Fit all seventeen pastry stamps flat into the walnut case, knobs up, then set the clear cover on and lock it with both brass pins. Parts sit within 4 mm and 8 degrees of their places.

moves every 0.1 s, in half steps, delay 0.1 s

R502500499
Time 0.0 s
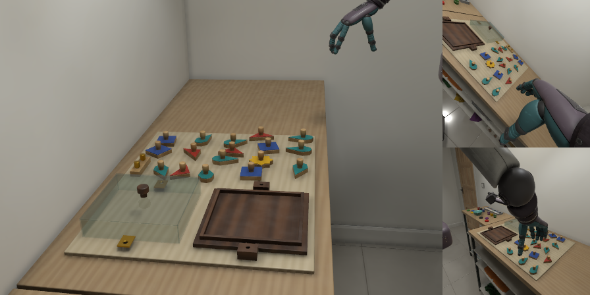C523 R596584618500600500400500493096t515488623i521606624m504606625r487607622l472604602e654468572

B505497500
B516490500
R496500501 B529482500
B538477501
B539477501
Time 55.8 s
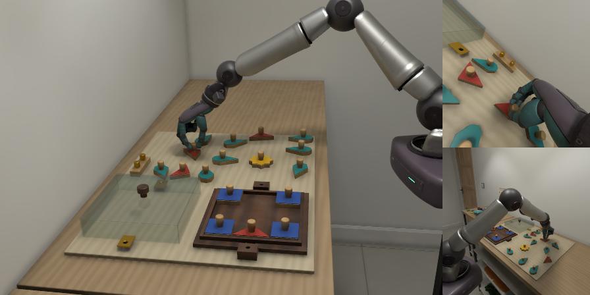C523 R474645591500600500400500505012t515533625i524558626m506560626r490540566l479539559e580552584

Rt501509497i499496498m500498498r500500499l500501499
Rt501512496i499495498m500497498r500500497l501500497
R502494499m500496498l501500497
R503474498t501511497i498493498m499494498r500500497l501500497
R505448489500502500500r500500497l500500497
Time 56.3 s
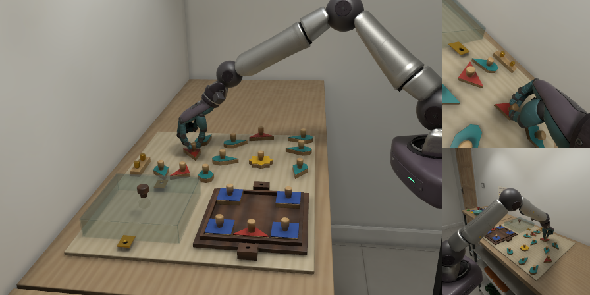C523 R474645591500600500400500505009t515534624i524558626m507560625r490540563l479539556e580552584

R512424455500510500500
R520418414500518500500t501512497r500500497l500501498
R529432379500526500500t502513496l500501498
R533454361500530500500r500501497
R535476352500534500500l500501498
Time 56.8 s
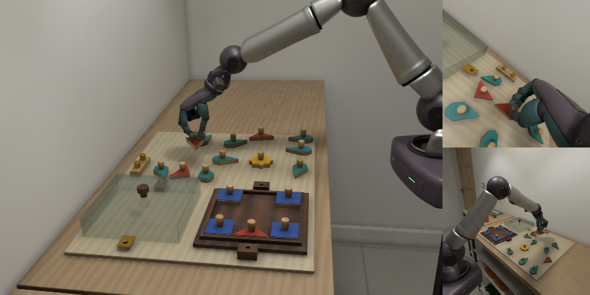C523 R477630575500600499401500517009t515534625i524557626m506560625r490540559l479540553e584541570

R535488350500534500500e517466362
R537494348500534500500t501512496m500494497r500501499l500501499e518478370
R537498348498534501500e519488378
R536498347498534501500e518496387
R536500347500534500500r499501499l500501500e516504398
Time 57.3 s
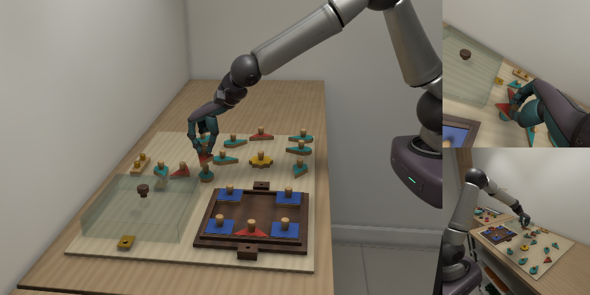C523 R484628542499600499409500542009t515535624i524557626m506560625r490542557l478541551e588533539

R536502347500534500500e510512404
R535508350500534500500e505520410
R533520361500532500500e498528418
R528532381500528500500
R520542422498518501500
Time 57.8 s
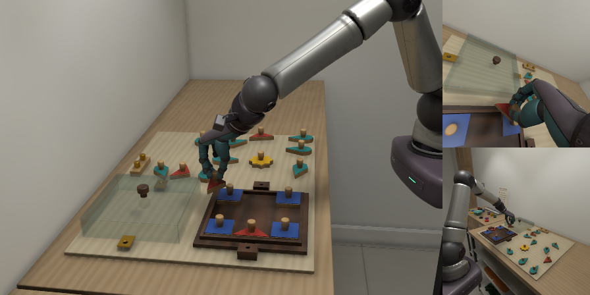C523 R491630508499600500423499564009t515535624i524557626m506560625r490542556l478542551e590535518

R511546457498510501500
R505532487
hold
hold
hold
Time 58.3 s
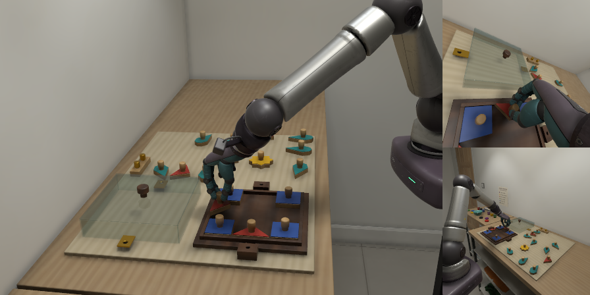C523 R493638500498600500428499569009t515535624i524557626m506560625r490542556l478542551e588540510

hold
hold
R502498503
R502498506
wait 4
R503500500500496503500
R503502500499492506500
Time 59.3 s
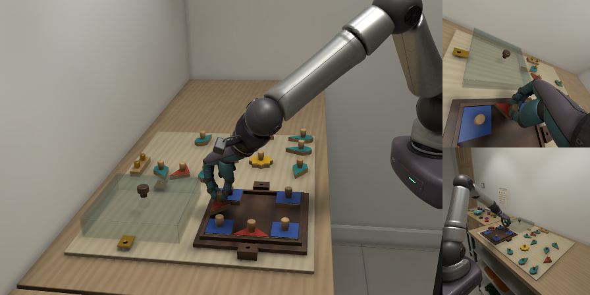C523 R493638500499600499427499569009t515535624i524557626m506560625r490542556l478542551e588540510

R503504500
R501504502
R501510502
R501516502
R500518503
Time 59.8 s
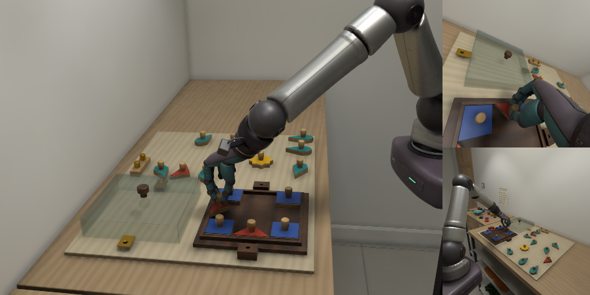C523 R493639500496600499425498566009t515535624i524557626m506560625r490542556l478542551e588540509

R498516504
R498510504
R500506503t500511496i499493497r500501500
hold
hold
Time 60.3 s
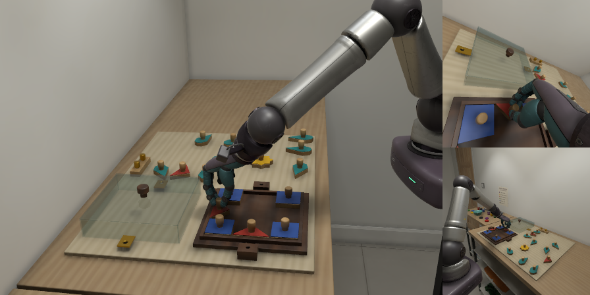C523 R492642500496600499425498566009t515534624i524556626m506559625r490542556l478542551e587541508

R501502502
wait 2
R501500502t501506498i499498499m500497499
Rt501500500i500501500m500499500
Rt500498500i500502500m500502500
R501494502t500496500i500504500m500504500
R502474506t500490500i500513500m500511500r500499502l500499501
R506452518i500513500m500511500r500500504l501498505
R518442556t500495500i500509500m500506500r500499504l500499503
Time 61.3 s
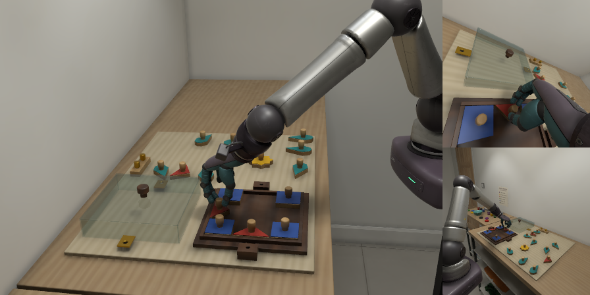C523 R492640501496600499425498566025t514526624i524565625m506567625r490542557l478541552e587541509

R529448600500502500500l501499505
R538462633m501499500r500497504l501499504
R540476646r500498504
R542488649500502497500t501500500l500499502
R542494649r500500502
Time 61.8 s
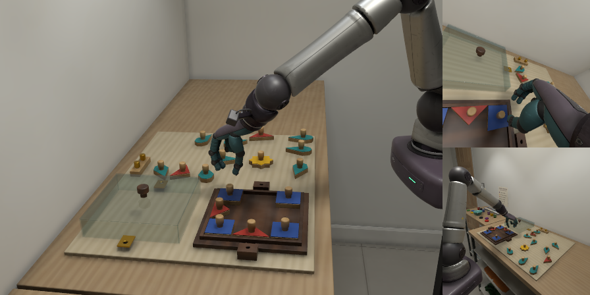C523 R499631525496600499426498567032t514523624i524570625m507570625r490540564l479539558e596531520

R542498649r500500502l500500501
R542500649502502499500
R542500649
R542498649500502497500
R544498651
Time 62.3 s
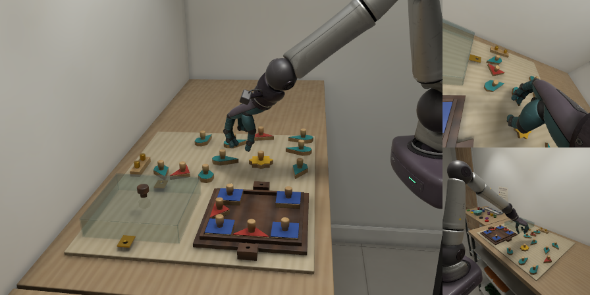C523 R509631558498600500426499568032t515523624i524570625m507570625r490540566l478539560e602526532

R544498651500502500500
R542500649500504500500
R542498649502504499500
R542502649
R543506646
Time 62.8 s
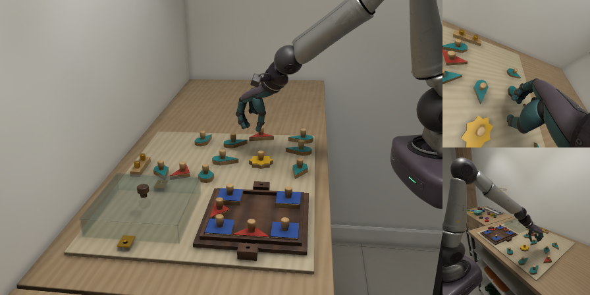C523 R518631592499600500428500569032t515523624i524570625m507570625r490540566l478539560e604525544

R540516636502502499500
R536524619
R526534585
R516536553
R509528523
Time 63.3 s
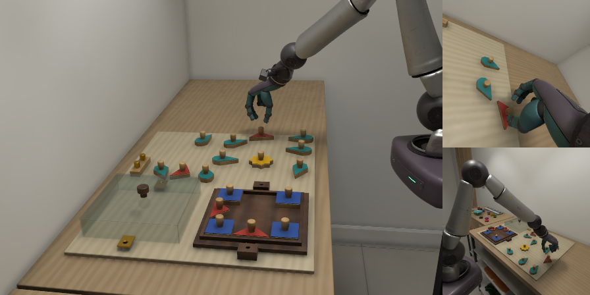C523 R526636618500600500429500570032t515523624i524570625m507570625r490540566l478539560e603527560

hold
hold
hold
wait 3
R503498498
R502498496
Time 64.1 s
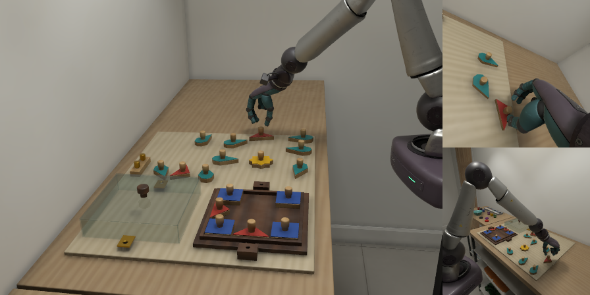C523 R527639620500600500429500570032t515523624i524570625m507570625r490540566l478539560e601528562

hold
hold
hold
R503514500t500504500i499496500m500496500
R503528500
R503534500t500504500i500496500m500496500
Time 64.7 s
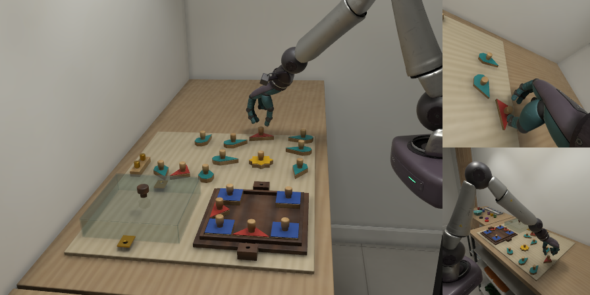C523 R527639619500600500429500570032t515523624i524570625m507570625r490540566l478539560e601528562

R502528499t500504500i500496500m500496500
R502516499i500496500m500496500
Rt500504500i500496500m500496500
Rt500504500i500496500m500496500
Ri500496500m500496500
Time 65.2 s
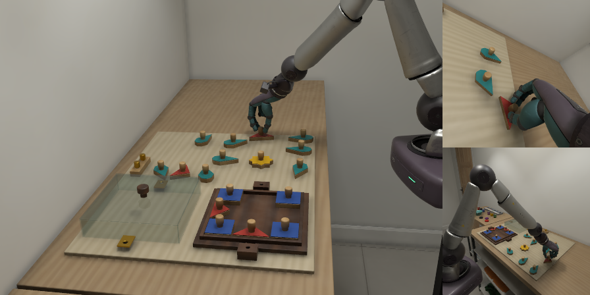C523 R527645619500600500428500570017t516530624i524563625m507563625r490540566l478539560e597530563

Rt499504500i500496500m500496500
Rt499499500i500496500m499500500
Rt500501500i499500500m500499500
R503494500t501506498i499499499m500497499r500500499l501500499
R502474499t501510497i499498499m500496498r500500497l501500497
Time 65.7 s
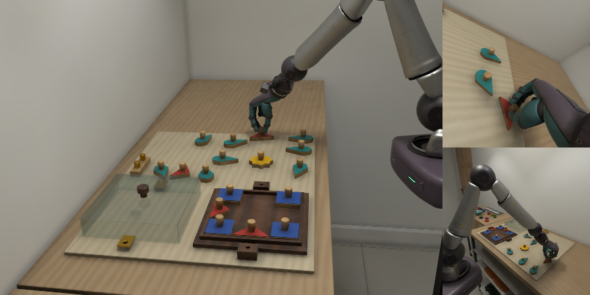C523 R527645619500600500428500570013t515531625i524559626m506560625r490540566l478539560e597530563

R501450492500498500500i500497499
R502424462500486500500i500496499m500496498r500500497l501500497
R505412428500474500500r500500497l501500498
R509422393500462500500l501500498
R509446368500456500500t500508498i499495499m499495499r500500497l500500498
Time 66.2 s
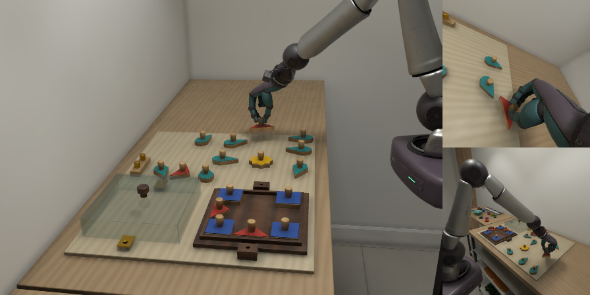C523 R527634613500600500424500565010t516534624i524559625m507559625r490540562l479539556e607526560

R509470354500450500500t500510497i499495498m499494498l500500498
R508486349500448500500t501510497r500501497l500500498
R510494348500448500500l500501498
R510498348500448500500r500501498
R510500348500446500500r500501499l500501499
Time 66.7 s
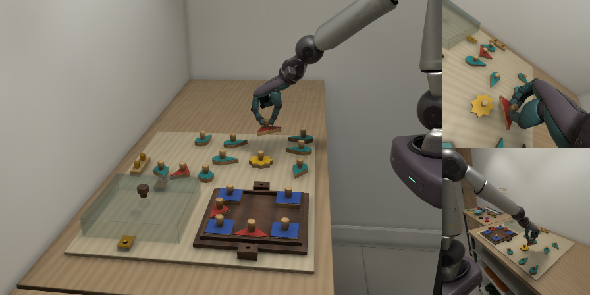C523 R528626582500600501405499532010t516534624i524558625m506559625r490540558l479540553e622521552

R510502348500446500500e521498495
R510502348498448501500
R508500349498448501500r499501499l500501499
R507500348497448500500
R507500348497446500500
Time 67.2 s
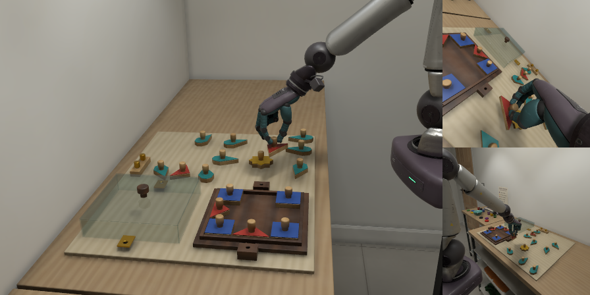C523 R530626548499600502400499492010t516534624i524559625m506559625r490541557l478541551e627520550

R507500348498446501500r500502499
R508500349498448501500
R507502348498448501500
R508508352498450501500
R507528372498456501500
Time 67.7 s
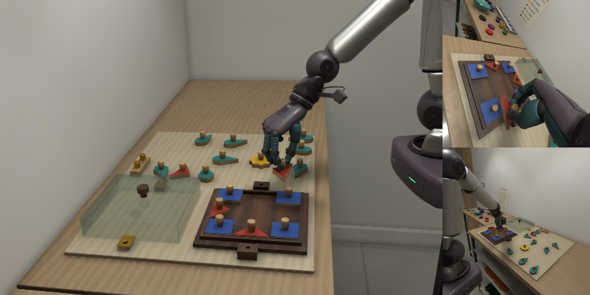C523 R531626513498600501412499452010t516534624i524559625m506559625r490543556l478542551e621521552

R507548399497464500500
R506558439497478500500
R505554472
R503534493
R503516500
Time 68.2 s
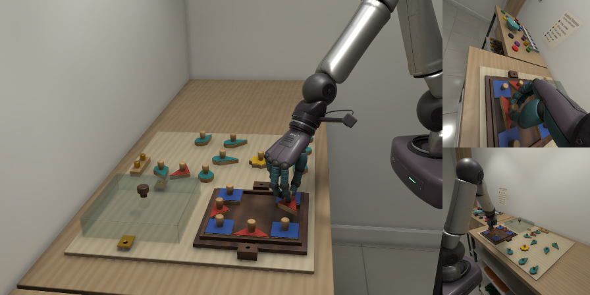C523 R531636493498600500426499432010t516534624i524559625m506559625r490543556l478542551e604526554

hold
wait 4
R502498503
hold
R502498503
hold
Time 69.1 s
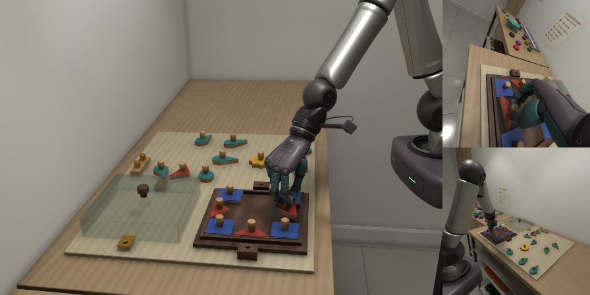C523 R531638493498600499426498432010t516534624i524559625m506559625r490543556l478542551e602526554

hold
R502500503500494500500
R502502503498490501500
R502504503
R501504502498496501500
R503510500
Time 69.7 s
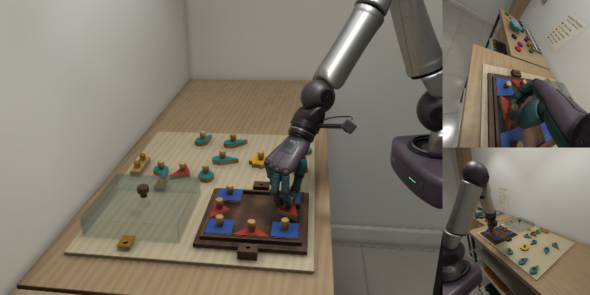C523 R531639493498600499429498429010t516534624i524559625m506559625r490543556l478542551e600528557

R503516500500502500500
R510518500500512500500
R516516501500522500500
R516508501500522500500
R511504502501516502500
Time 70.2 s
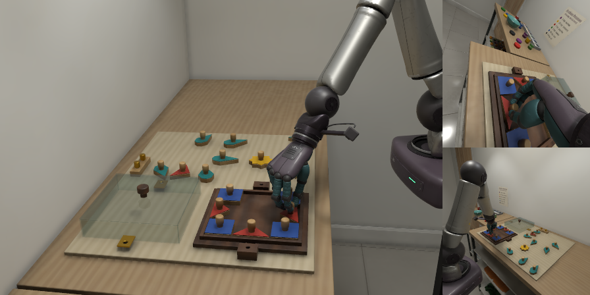C523 R533642493498600499424498435009t516534624i524558625m506559625r490543556l478542551e600527553

hold
hold
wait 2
Rt500505499i499498500m500497499
Rt500499500i500499500m500499500
R504500502t500498500i500502500m500502500
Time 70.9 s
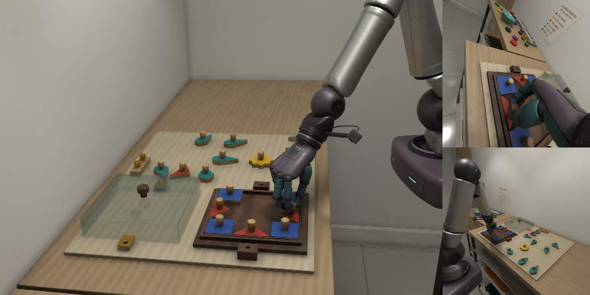C523 R534642493497600499421497439010t515534624i524559625m506559625r490543556l478542551e603525547

R502496503t500496500i500504500m500504500
R501476504t500491500i500510500m500511500r500499502l500499501
R491454511500502500500i500510500m500511500r500496504l501497503
R463442538500508500500i500506500m500507500r500499505l501498505
R433446568499512498500m500502500r500499503
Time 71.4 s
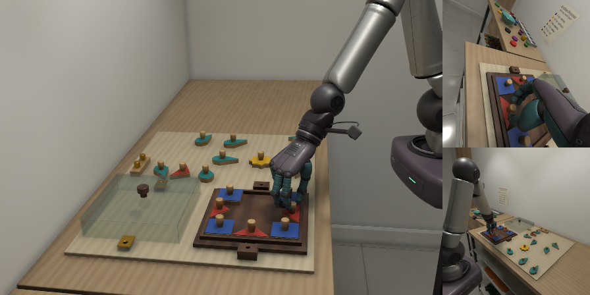C523 R533639493497600500421498439028t515525624i524568625m506569625r490541558l478540552e605525548

R409462592499516498500r500501505l500500502
R397476603499518498500l500500502
R393488605500520500500
R393494605500520500500r500500502l501500502
R395498607502520499500
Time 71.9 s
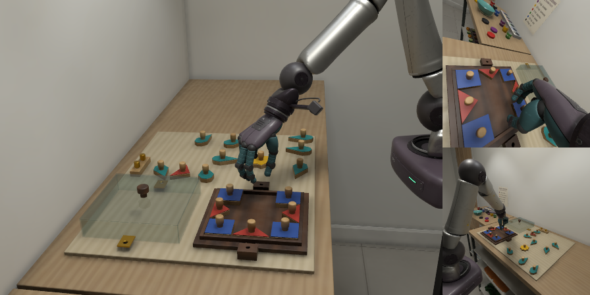C523 R514631512498600499414498449032t515523624i524570625m506571625r490541564l478539557e602527557

R395498607502520499500r500499501l500500502
R395498607500520500500r500499501
R393500605500520500500l500500501
R393502605500520500500
R397508603500520500500
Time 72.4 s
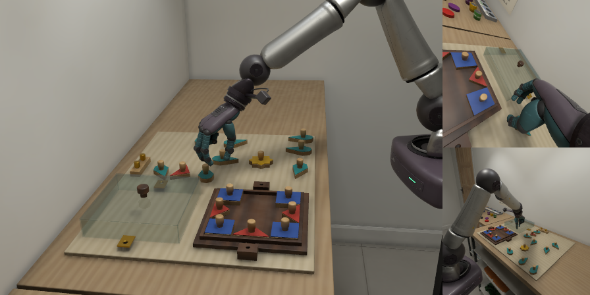C523 R490631537500600499407500463032t515523624i524570625m506571625r490540566l478539559e590535564

R405516595500518500500
R419526582501516502500
R443534558501512502500
R467536536501508502500
R486526515
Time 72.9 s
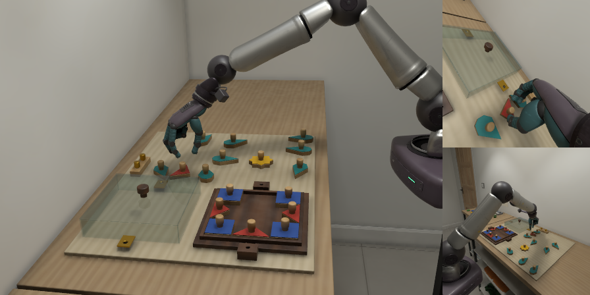C523 R469635557500600500403500476032t515523624i524570625m506571625r490540566l478539559e576547569

hold
hold
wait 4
R502498499
hold
hold
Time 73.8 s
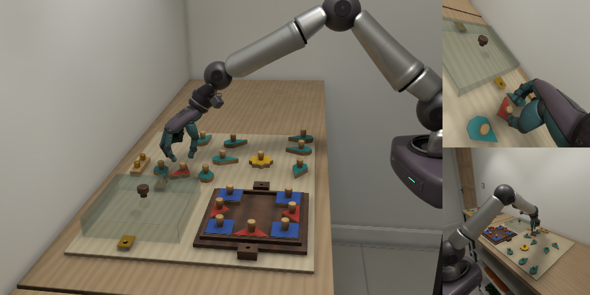C523 R467639559500600500403500477032t515523624i524570625m506571625r490540566l478539559e574549570

R502514499t500504500i500496500m500495500
R502528499
R503534500t500504500i500496500m500495500
R503528500t500503500i500496500m500495500
R503516500t500503500i500496500m500495500
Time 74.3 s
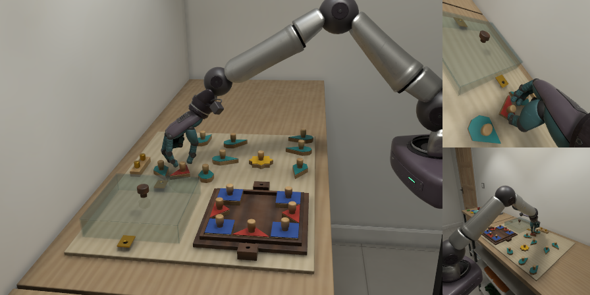C523 R467643559500600500403500477023t515527624i524566625m506565625r490540566l478539559e573551570

Rt500503500i500496500m500495500
Rt500503500i500495500m500495500
Rt500503500i500495500m500495500
Rt500503500i500495500m500495500
Rt500499500i500495500m500499500
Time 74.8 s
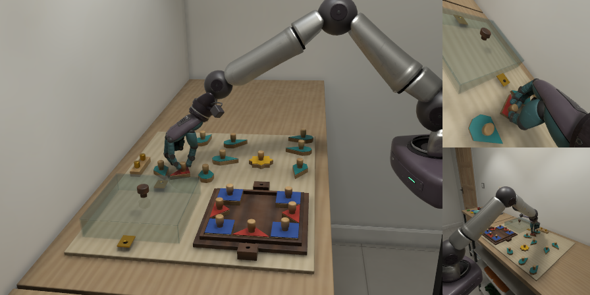C523 R467645559500600500403500477012t515531624i524559625m506558626r490540566l478539559e572552571

Rt500501500i500499500m500498499
R503496500t500507498i499498499m500497498r500500499l501500499
R506472498500502500500t500510497m500496498r500500497l501500497
R513446491500508500500i499497499
R540424467500526500500t500508498m500496498r500500497l501500497
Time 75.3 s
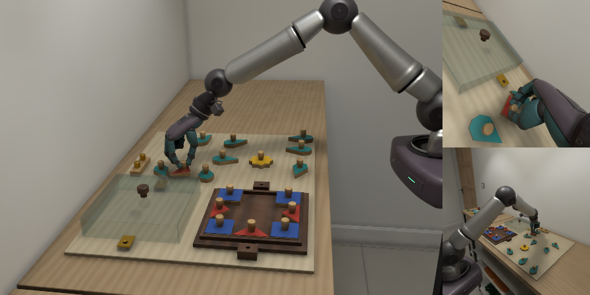C523 R468643559500600500402500478010t515532624i524558626m506557625r490540564l479539557e573551570

R570420440502546499500i499495498m500495498r500500497l501500498
R590436423502560499500l500501498e579408353
R598456420500566500500t501509498r500500497l500500498e580428354
R597476423500566500500t501511497m500495498l500500498e577450374
R597486426500564500500t501512497m500494498r500501497l500501498e570466391
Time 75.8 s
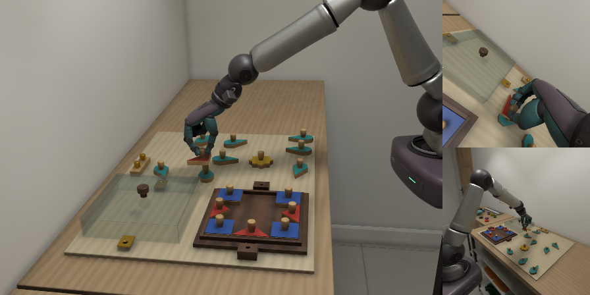C523 R484629544500600500401500516010t515532624i524557625m506557625r490540560l479539554e586534546

R596494424501566502500i499495499e565476402
R602500420501570502500i499495498r500501498l500501499
R608508413503574500500i499494498l500501499
R606520417502572499500
R593532427502564499500r499501499l500501499
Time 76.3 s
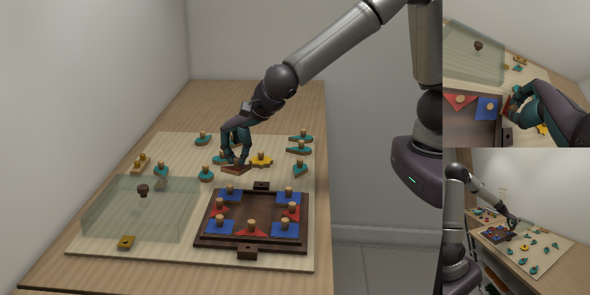C523 R504629527500600500420500560009t516532624i524557625m507557626r490541557l478541552e601528524

R566544451502546499500
R539546472502526499500
R517534490
hold
hold
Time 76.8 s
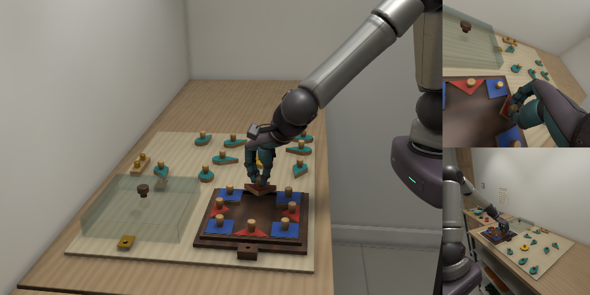C523 R517637516500600501443499582009t516532624i524557625m507557626r490542556l478542551e603530514

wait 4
R501500504
hold
hold
hold
R500500500504510499500
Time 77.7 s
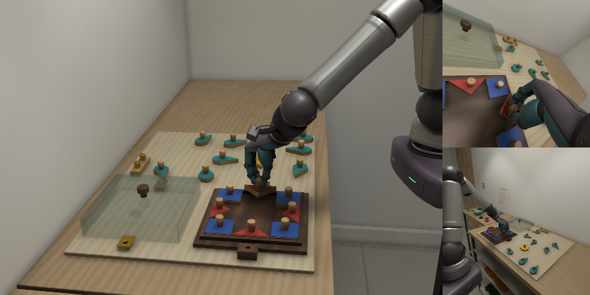C523 R517638517500600501443499582009t516532624i524557625m507557626r490542556l478542551e602531513

R498502497506520498500
R498504497506518498500
R499504498
R502508503
R502514503
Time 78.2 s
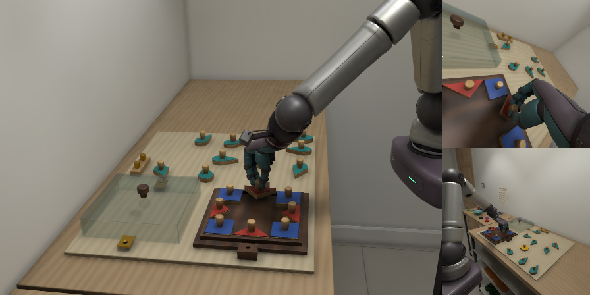C523 R516639516501600504451497587009t516532624i524557625m507557626r490542556l478542551e600533510

R503518508500490500500
R504516512500482500500
R505510514498482501500
R504506509498488501500
hold
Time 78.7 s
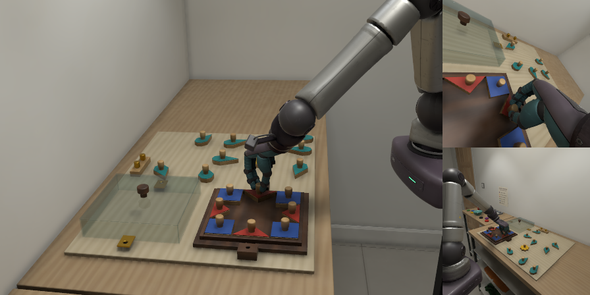C523 R517642517501600504443497582009t516532624i524557625m507557626r490542556l478542551e599533510

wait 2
R503502505t501506498i499498499m499497498
R503500505t500501500i500501500m500500501
Rt500498500i500502500m500502500
R502496503t500496500i500504500m501505500
R501476504t500490500i501512500m500514499r500499502l500499501
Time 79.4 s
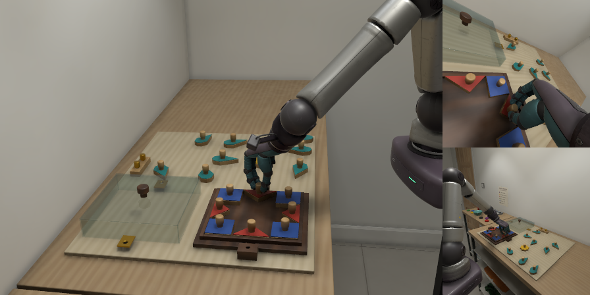C523 R517642518501600504442497582013t516530625i524559625m506558626r490542556l478542551e600533511

R494456509500496500500t499490500i500512500l501497503
R468444535498482501500t499495500i500508500r500499506l500499504
R440446565498464501500t500501500i499502500m500502500r500499504l500499503
R417460591497452500500t500502500
R408476602497446500500r500500502l500500503
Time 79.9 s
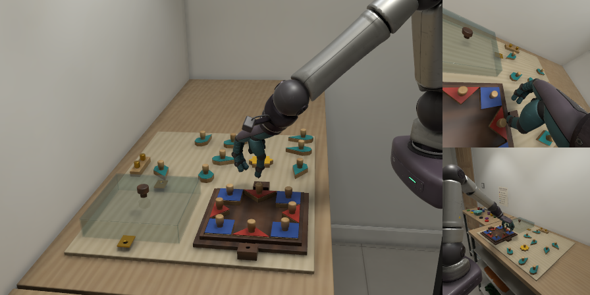C523 R510633525500600503431498573033t515522624i524570625m507571625r490540562l478540555e602530517

R405490605496444501500
R405500605497444502500r500500502l501501503
R414512596497450502500r500500502l501500502
R423524585497456502500r500500502
R445534561498468501500r500500502
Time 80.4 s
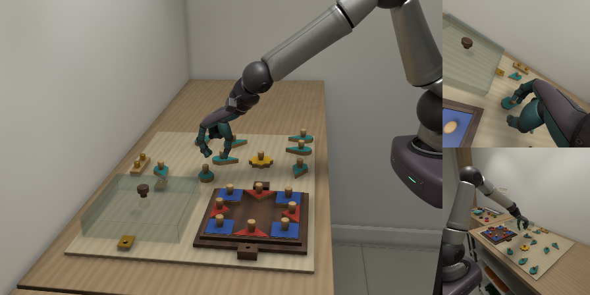C523 R489633547501600501408500539032t515523624i524570625m507571625r490540565l478540559e591531534

R467538536498480501500
R488528514
R496514505
hold
hold
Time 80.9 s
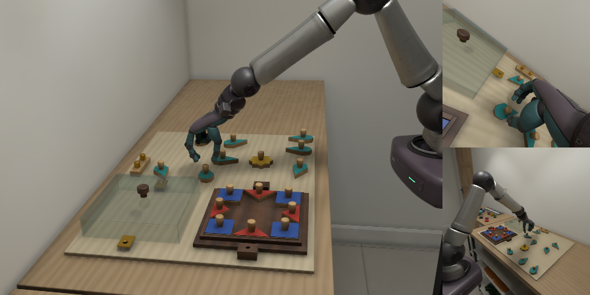C523 R483639554500600500404500528032t515523624i524570625m507571625r490540566l478540559e583535546

hold
R503516500t500505500i500495500m500495500
R503530500
R503536500t500505500i500495500m500495500
R500526500t500505500i500495500m500495500
R503516500t500504500i500495500m500495500
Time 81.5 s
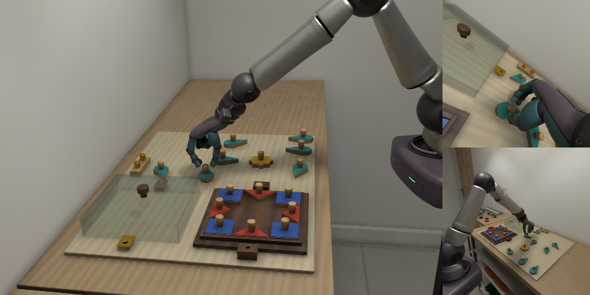C523 R483643554500600500404500528023t515528624i524565625m507566625r490540566l478540559e581537545

Rt500504500i500495500m500495500
Rt499505500i500495500m500495500
Ri500495500m500495500
R501498502t500502499i500499499m500499499
Rt501506498i499498499m499498498r500500499
